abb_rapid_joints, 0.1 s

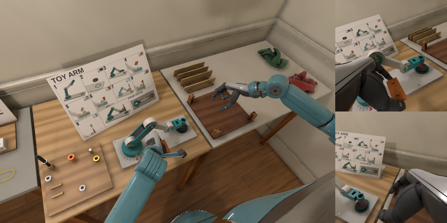R joints 19 45 -19 108 57 -54 38, 489 -218 185, 0 57 -82, 100 -1 0, 29, tips 15 16 124, 15 77 125, 7 44 74. L joints 26 33 -51 114 18 -62 67, 437 65 121, -1 -43 -90, -100 2 0, 35, tips 15 -12 124, 15 -79 125, 7 -45 63. Torso joints 381. Base. Camera 181 235 771, 49 -33 -81, -47 -88 7
T_ROB_R: MoveAbsJ [18.7,45.0,-19.4,108.0,57.3,-54.4,37.5], vmax, fine, tool0;
T_ROB_R: g_MoveTo 29.2;
T_ROB_R: Set_thumb [15.2,16.1,124.3];
T_ROB_R: Set_index [15.1,76.9,125.2];
T_ROB_R: Set_middle [6.5,43.5,73.7];
T_ROB_L: MoveAbsJ [26.4,32.5,-50.6,114.2,18.2,-61.5,67.0], vmax, fine, tool0;
T_ROB_L: g_MoveTo 35.1;
T_ROB_L: Set_thumb [14.8,-11.8,124.5];
T_ROB_L: Set_index [14.9,-79.0,125.4];
T_ROB_L: Set_middle [6.7,-44.8,62.7];
Set_torso [380.9];
Set_base [0.0,0.0,0.0];

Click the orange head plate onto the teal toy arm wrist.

T_ROB_R: MoveAbsJ [18.7,45.0,-19.5,107.9,57.4,-54.3,37.4], vmax, fine, tool0;
T_ROB_R: Set_thumb [15.3,16.1,124.3];
T_ROB_R: Set_index [15.2,76.6,125.2];
T_ROB_R: Set_middle [6.5,43.5,73.8];
T_ROB_L: MoveAbsJ [31.6,23.6,-53.5,108.9,15.9,-65.9,68.1], vmax, fine, tool0;
T_ROB_L: g_MoveTo 19.7;
T_ROB_L: Set_thumb [16.3,-28.5,122.5];
T_ROB_L: Set_index [16.5,-62.4,122.7];
T_ROB_L: Set_middle [6.7,-44.8,62.6];
Set_base [0.0,-0.1,0.0];
